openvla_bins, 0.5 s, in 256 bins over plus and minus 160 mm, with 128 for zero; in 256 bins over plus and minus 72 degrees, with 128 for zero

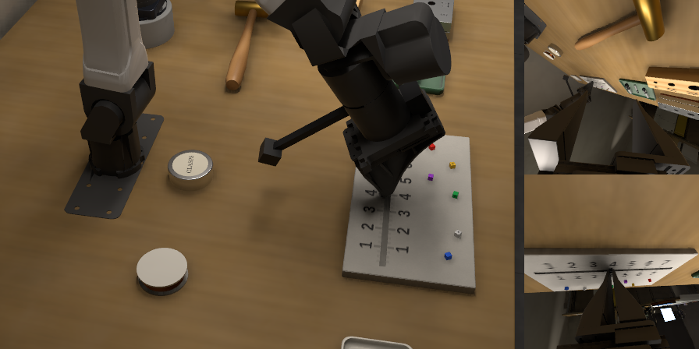R 142 15 864, 52 59 62, -12 -67 73, 5. L 26 -323 1088, 26 96 -11, 79 -14 60, 75. Camera 624, -1 -73 -68

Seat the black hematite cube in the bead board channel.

130 117 120 127 149 133 7 128 128 128 128 128 128 255
